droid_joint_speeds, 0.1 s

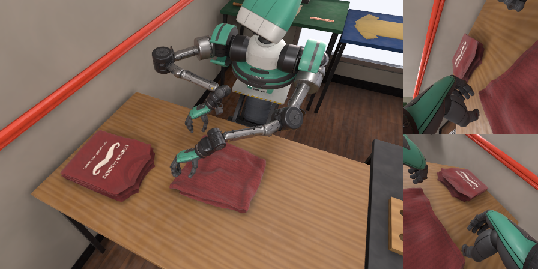R joints 99 46 -97 130 58 -115 146, 426 -175 899, 12 1 -99, 43 -90 4, 36, tips 15 21 125, 21 71 125, 4 72 125, -12 73 122, -27 75 109. L joints 75 -2 -51 53 60 -61 -54, 659 -118 895, 40 0 -92, -7 100 -3, 32, tips 15 -23 124, 21 -70 125, 4 -71 125, -12 -72 122, -28 -73 110. Torso joints 211. Base. Camera 1130 208 1746, -60 -31 -74, -43 90 -3

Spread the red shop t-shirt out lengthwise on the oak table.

[0.19, -0.28, -0.21, -0.28, 0.59, 0.02, 0.56, 0.74, 0.000, 0.000, 0.000, 0.000, 0.000, 0.000, 0.000, -0.010, -0.005, 0.000, 0.000, 0.000, 0.000, 0.000, 0.000, 0.16, -0.16, -0.30, -0.38, 0.25, 0.30, -0.02, 0.66, 0.000, 0.000, 0.000, 0.000, 0.000, 0.000, 0.000, 0.000, 0.000, 0.000, 0.000, 0.000, 0.000, 0.000, 0.000, 0.004, 0.000, 0.000, 0.00]
